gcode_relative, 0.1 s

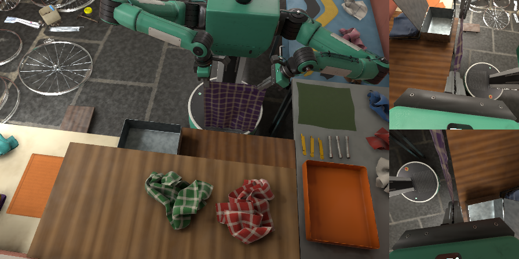R 440 -117 335, 10 14 -98, 99 -2 10, 2. L 439 109 348, 9 -61 -79, -99 0 -11, 2. Base. Camera 1162 -68 1277, -46 -7 -88, -13 99 -1

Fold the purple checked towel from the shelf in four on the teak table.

T1 G91 G1 X-1.4 Y0.6 Z-15.7 A0.0 B0.7 C-0.1 S0.0
T2 G91 G1 X-1.0 Y0.5 Z-14.4 A-1.7 B0.8 C-0.1 S3.0
